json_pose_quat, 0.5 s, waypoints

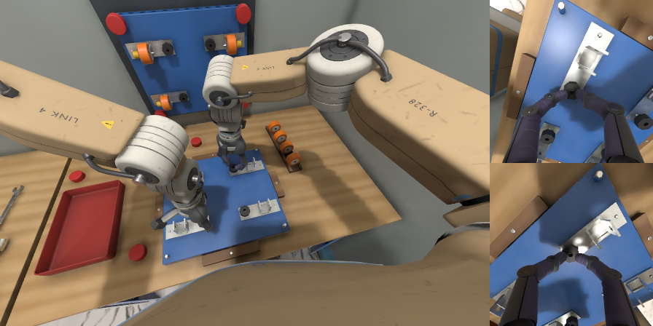R 430 -65 62, 0 -1 -100, -66 -75 0, 13, tips 0 -16 146, 0 13 145. L 270 59 61, 0 0 -100, 89 46 0, 12, tips 0 15 146, 0 -13 145. Base. Camera 87 -18 554, 57 -14 -81, -25 -97 0
{"right": {"position": [0.430, -0.065, 0.062], "rotation": [0.003, 0.936, -0.352, 0.002], "gripper": 0.013, "thumb": [0.000, -0.016, 0.146], "index": [0.000, 0.013, 0.145]}, "left": {"position": [0.270, 0.059, 0.061], "rotation": [0.001, -0.517, -0.856, 0.001], "gripper": 0.012, "thumb": [0.000, 0.015, 0.146], "index": [0.000, -0.013, 0.145]}, "base": [0.000, 0.000, 0.000]}

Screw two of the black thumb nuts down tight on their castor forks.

{"right": {"position": [0.430, -0.065, 0.054], "rotation": [0.003, 0.571, -0.821, 0.001], "gripper": 0.012, "thumb": [0.000, -0.013, 0.145], "index": [0.000, 0.015, 0.148]}, "left": {"position": [0.271, 0.060, 0.053], "rotation": [-0.002, -0.911, -0.411, 0.002], "gripper": 0.013, "thumb": [0.000, 0.013, 0.146], "index": [0.000, -0.016, 0.149]}}
